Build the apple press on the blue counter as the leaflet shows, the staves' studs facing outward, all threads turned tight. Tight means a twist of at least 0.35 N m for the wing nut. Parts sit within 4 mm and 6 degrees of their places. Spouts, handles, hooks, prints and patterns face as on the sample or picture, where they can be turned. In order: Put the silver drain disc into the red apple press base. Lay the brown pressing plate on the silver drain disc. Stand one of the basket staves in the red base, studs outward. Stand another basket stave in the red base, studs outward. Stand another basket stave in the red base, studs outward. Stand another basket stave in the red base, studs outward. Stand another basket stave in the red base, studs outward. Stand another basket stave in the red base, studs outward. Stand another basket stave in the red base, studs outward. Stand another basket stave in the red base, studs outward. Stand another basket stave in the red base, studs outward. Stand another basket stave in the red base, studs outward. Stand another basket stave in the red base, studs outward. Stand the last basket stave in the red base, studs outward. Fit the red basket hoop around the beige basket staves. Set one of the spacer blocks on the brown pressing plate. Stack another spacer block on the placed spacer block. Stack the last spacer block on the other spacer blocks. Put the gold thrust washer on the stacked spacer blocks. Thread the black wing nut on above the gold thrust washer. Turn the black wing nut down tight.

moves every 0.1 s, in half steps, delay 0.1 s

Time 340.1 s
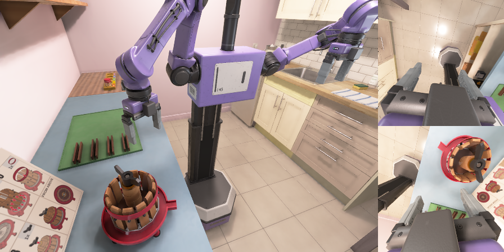C534 R467584363500600500439500421094e505486424 L636553409500600500406500466094e671521482

hold
hold
hold
hold
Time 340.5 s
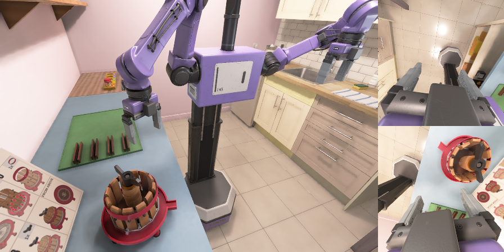C534 R467584363500600500439500421094e505486424 L636553409500600500406500466094e671521482

hold
hold
hold
hold
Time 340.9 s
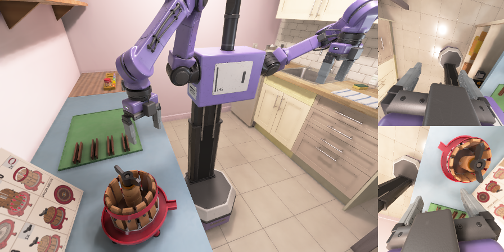C534 R467584363500600500439500421094e505486424 L637553409500600500406500466094e671521482

done
